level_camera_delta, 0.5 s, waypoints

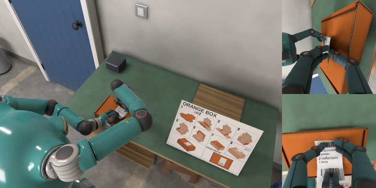R -99 1070 735, 9 99 10, 86 -2 -52, 25, tips 0 -19 143, 12 20 145, -12 25 144. L -142 1056 661, 55 52 65, -25 85 -47, 0, tips 0 5 144, 12 -6 146, -12 -7 146. Base. Camera 1161, 1 79 62, 100 -1 0

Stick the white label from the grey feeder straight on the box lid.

R499508499500500501503t500496501i500502501m500497501 L502494502500500499504t500505500i500494500m500495500 B500500500
